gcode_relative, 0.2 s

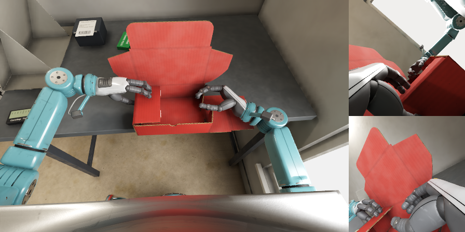R 433 -103 927, -12 98 -12, 97 15 18, 24, tips 25 32 123, 21 71 125, 6 72 125. L 461 98 919, 9 -61 -79, 0 79 -61, 56, tips 15 -13 125, 21 -83 125, 4 -84 125. Base. Camera 126 -2 1368, 50 -2 -86, -4 -100 0

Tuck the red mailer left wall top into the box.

T1 G91 G1 X0.0 Y0.0 Z0.0 A0.0 B0.0 C0.0 S33.3
T2 G91 G1 X0.5 Y-0.3 Z-6.9 A6.1 B-4.8 C0.8 S55.3
T2 M100 (thumb) 0.0 -1.7 0.0
T2 M100 (index) 0.5 1.5 0.0
T2 M100 (middle) 0.0 1.1 0.0
